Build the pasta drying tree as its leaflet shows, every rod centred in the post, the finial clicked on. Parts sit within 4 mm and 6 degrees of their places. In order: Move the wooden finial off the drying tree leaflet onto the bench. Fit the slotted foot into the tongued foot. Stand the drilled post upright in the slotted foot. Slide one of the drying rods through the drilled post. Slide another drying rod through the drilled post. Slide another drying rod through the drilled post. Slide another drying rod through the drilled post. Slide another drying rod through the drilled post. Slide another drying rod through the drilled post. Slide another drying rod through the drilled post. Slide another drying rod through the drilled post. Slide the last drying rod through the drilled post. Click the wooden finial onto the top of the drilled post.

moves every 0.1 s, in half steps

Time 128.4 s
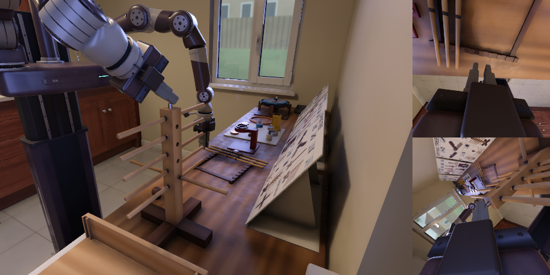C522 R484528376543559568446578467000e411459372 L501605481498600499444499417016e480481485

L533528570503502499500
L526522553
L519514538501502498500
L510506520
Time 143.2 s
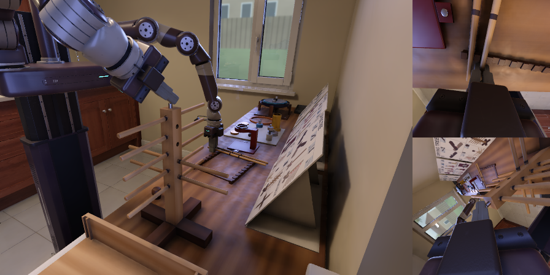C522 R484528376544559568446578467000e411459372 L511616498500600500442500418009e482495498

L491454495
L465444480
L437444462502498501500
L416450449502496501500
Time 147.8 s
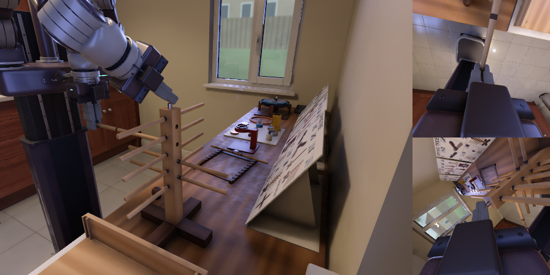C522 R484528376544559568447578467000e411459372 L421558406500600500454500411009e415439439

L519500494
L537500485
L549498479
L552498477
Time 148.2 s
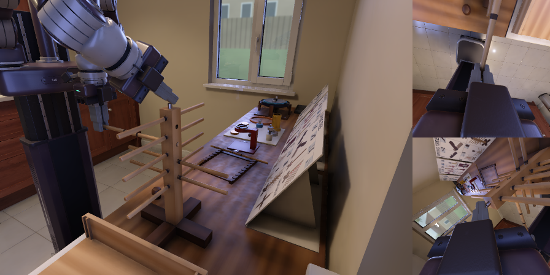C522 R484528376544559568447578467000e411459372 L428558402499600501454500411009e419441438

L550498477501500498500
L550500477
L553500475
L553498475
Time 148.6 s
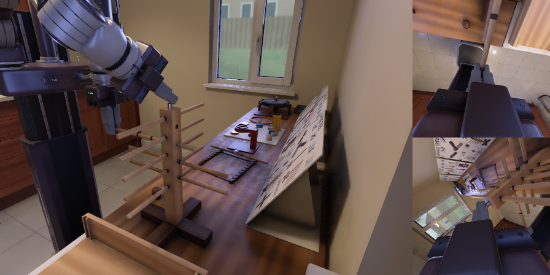C522 R484528376544559568447578467000e411459372 L439558397499600501454501411009e424445437

L552498477
L550498477
L550498477
L550500477
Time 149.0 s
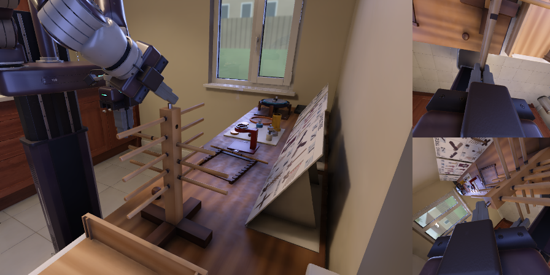C522 R484528376544559568447578467000e411459372 L450558391499600501453501412009e430450435

L545500479
L537500485
L522498492
hold
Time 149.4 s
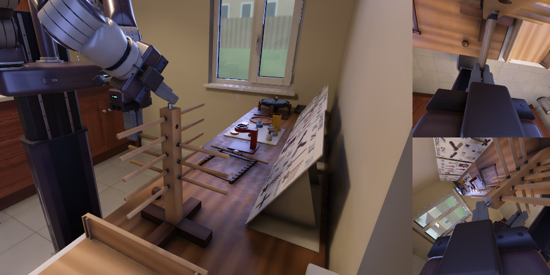C522 R484528376544559568447578467000e411459372 L456558388499600501453501412009e434454434

hold
hold
L499500502500498500510
L501500503500498500507
hold
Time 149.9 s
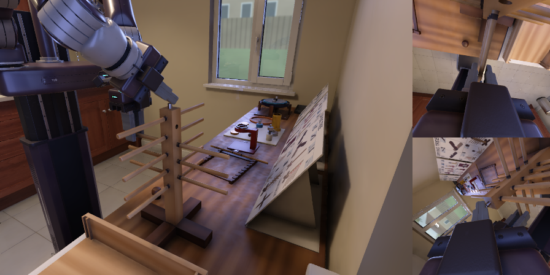C522 R484528376544559568447578467000e411459372 L456558388499600501454501411016e434454434

L499498502
L499486502
L499464504
L509456524
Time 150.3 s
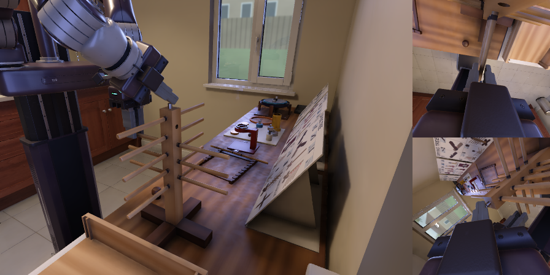C522 R484528376544559568447578467000e411459372 L456555388500600501454501411016e433452435

L522468560
L533492589500502500500
L541514598
L545532599502502501500
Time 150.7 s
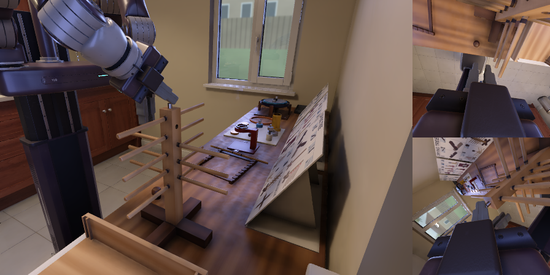C522 R484528376544559568447578467000e411459372 L462552403500600500453500412016e437444443

L546544596502502501500
L545550593502504501500
L547554594501504498500
L547552592501504498500
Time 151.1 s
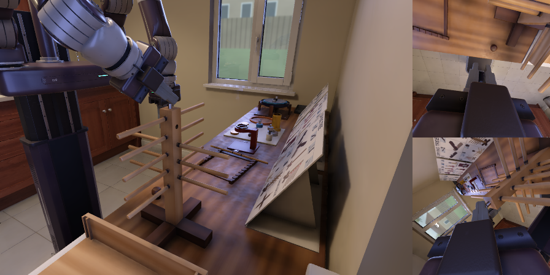C522 R484528376544559568447578467000e411459372 L472562422499600500451500413016e447446450

L545552591
L545552591500504500500
L547554592
L547554592501504498500
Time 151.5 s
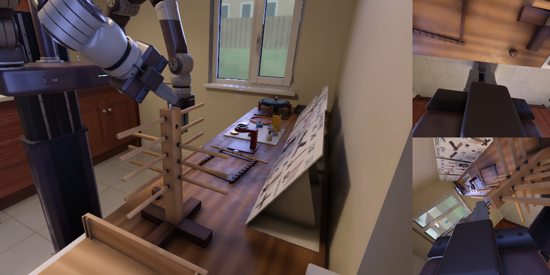C522 R484528376544559568447578467000e411459372 L482573441498600500449499414016e459452458

L547552592
L547554594501504498500
L547554594
L547552592503504499500
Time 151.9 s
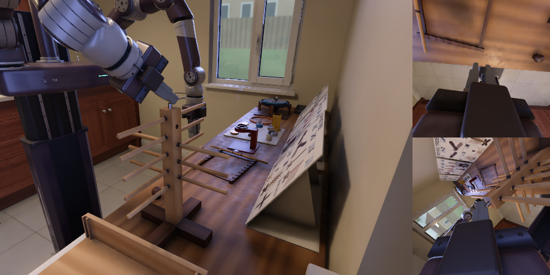C522 R484528376544559568447578467000e411459372 L492585460499600500447499415016e470462470

L548552590
L547554592501504498500
L547552592501504498500
L547552592
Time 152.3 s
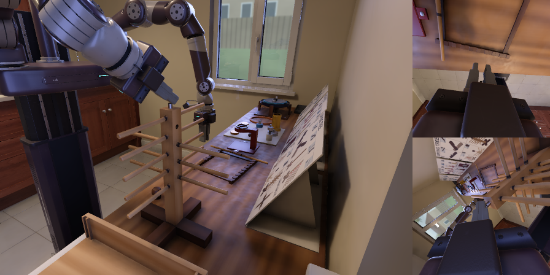C522 R484528376544559568446578467000e411459372 L501596479498600500445499417016e478473484

L547552592503504499500
L543548586
L539544578501504496500
L532536563
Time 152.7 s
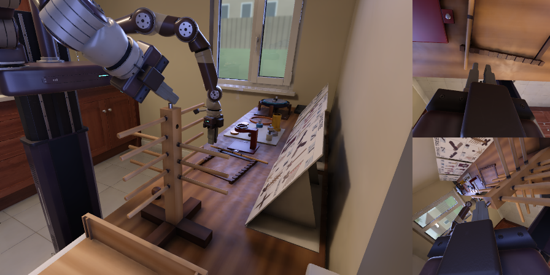C522 R484528376544559568446578467000e411459372 L511606496498600500443499418016e481485497

L524528548
L515516530
hold
hold
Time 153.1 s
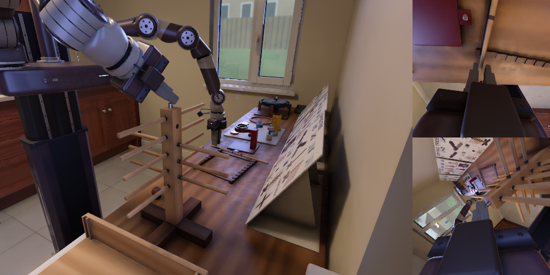C522 R484528376544559568446578467000e411459372 L514610504499600500442500418016e482491502

hold
hold
hold
L499498497
hold
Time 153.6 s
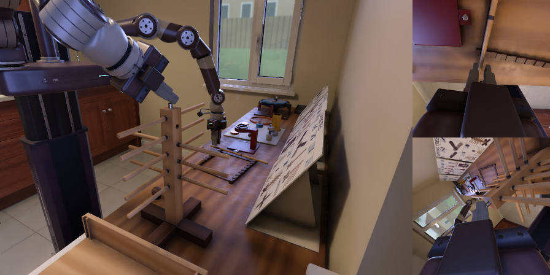C522 R484528376544559568446578467000e411459372 L514610503500600500442500418016e482491502

hold
hold
L498514499e507516498
L498530499
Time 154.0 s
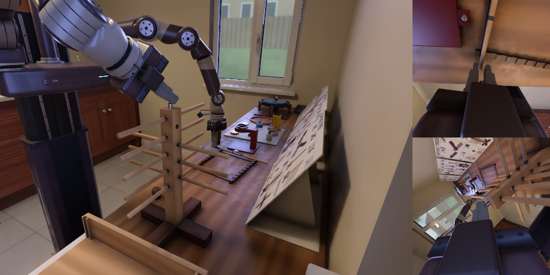C522 R484528376544559568446578467000e411460372 L514614503499600500442500418016e482494502

L497536501501502503500
L501526503
L498516499
L498504499
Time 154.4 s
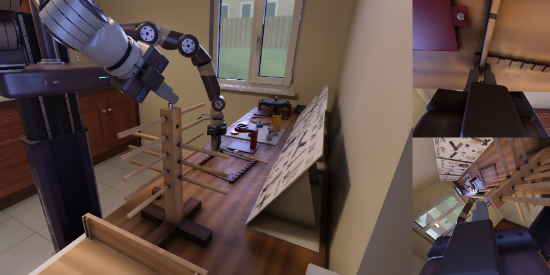C522 R484528376544559568446578467000e411459372 L514618503498600501442500419016e482498502

hold
hold
L498498499500500500484
hold
hold
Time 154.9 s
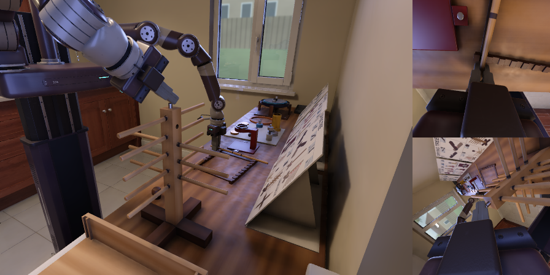C522 R484528376544559568446578467000e411459372 L514618503498600501442500419009e482498502

hold
L498486499
L496464499
L481446487500498500500
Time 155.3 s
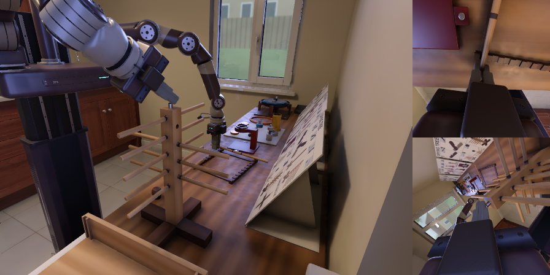C522 R484528376544559568446578467000e411459372 L514615503499600501442500419009e482495502

L453438470
L429444453500496500500
L415450444
L410456440499496502500
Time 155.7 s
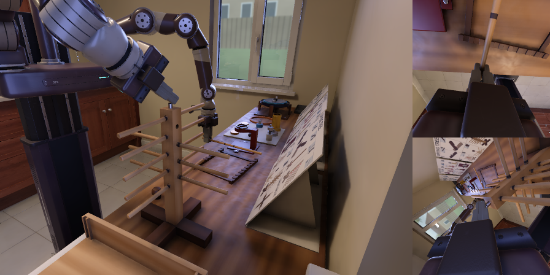C522 R484528376544559568446578467000e411460372 L502603495500600501444501417009e480479496

L408458440499496502500
L410460442499496502500
L410460442499496502500
L406460439499496502500
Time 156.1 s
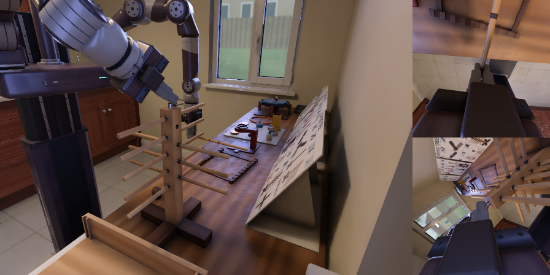C522 R484528376544559568446578467000e411460372 L484594483499600500446500416009e474468485

L404460440500494500500
L403460442
L406460441499496502500
L410460442499496504500
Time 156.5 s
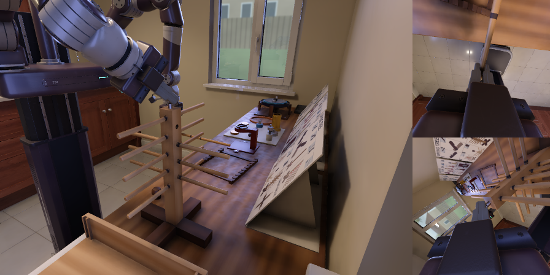C522 R484528376544559568446578467000e411460372 L464586471500600501449501414009e464459471

L408458442499496504500
L411458439497496501500
L417458434497496501500
L422454430
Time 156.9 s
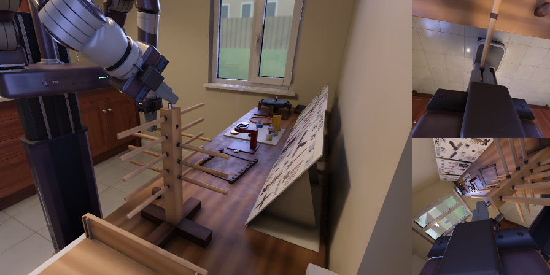C522 R484528376544559568446578467000e411460372 L446577458500600501452501412009e448450456

L430452426499498504500
L438450420
L446448416
L451448414
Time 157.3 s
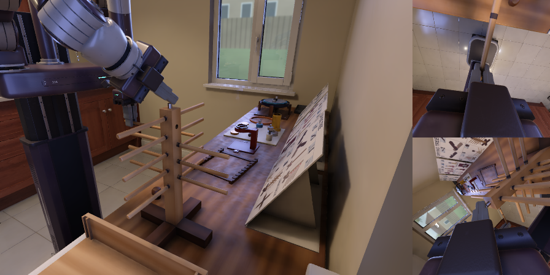C522 R484528376544559568446578467000e411460372 L433566442500600501453501412009e429439449

L453450415
L451448412
L453442408
L455446413
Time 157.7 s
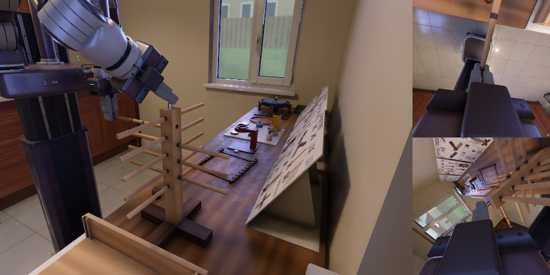C522 R484528376544559568446578467000e411460372 L424555424500600501453501412009e417433448

L460454423
L468462437
L477470454
L486482472
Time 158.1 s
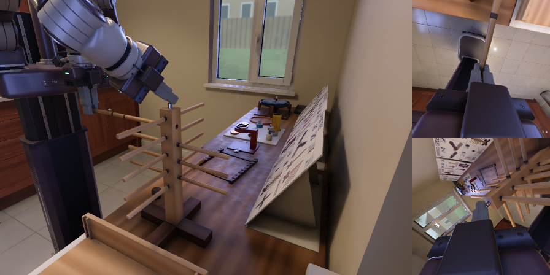C522 R484528376544559568446578467000e411460372 L417547410499600501453501412009e411431447

L493492489
hold
hold
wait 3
L501500504
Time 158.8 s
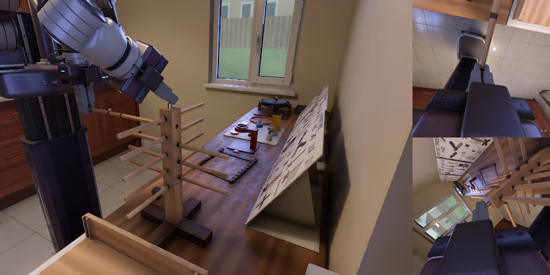C522 R484528376544559568446578467000e411460372 L416546409499600501453500412009e411431447

L503500505
hold
hold
hold
L507498498
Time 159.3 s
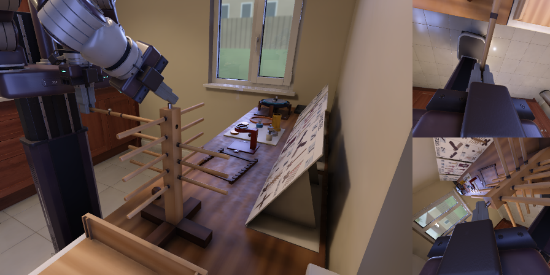C522 R484528376544559568446578467000e411460372 L416547409499600501453500412009e411431447

L514496496
L513496498
hold
hold
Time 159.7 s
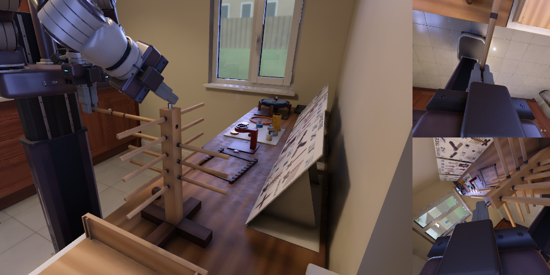C522 R484528376544559568446578467000e411460372 L418546408499600501453500412009e412431447

hold
L504500499
L509500497
L512500496
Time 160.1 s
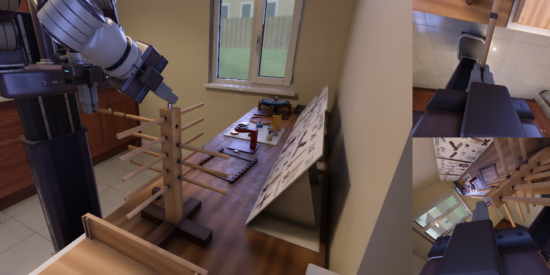C522 R484528376544559568446578467000e411460372 L419546408499600501453500412009e413432447

L511500497
L507498498
hold
hold
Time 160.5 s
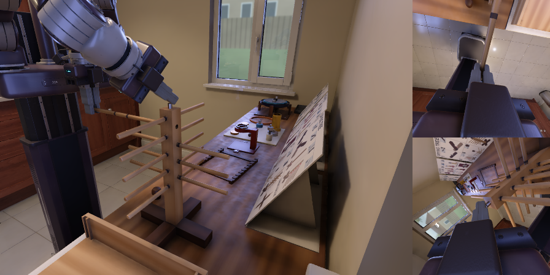C522 R484528376544559568446578467000e411460372 L421546407499600501453500412009e414432446

hold
L519500494
L537500485
L547500478
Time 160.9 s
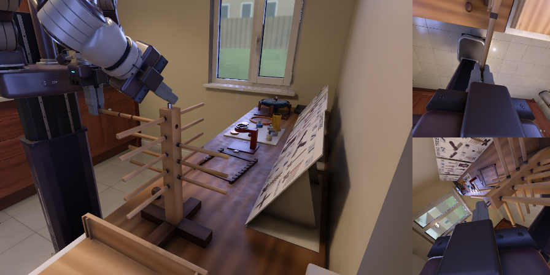C522 R484528376544559568446578467000e411460372 L426546405498600501453500412009e416433446

L550500477
L553498475
L551498475
L551500475
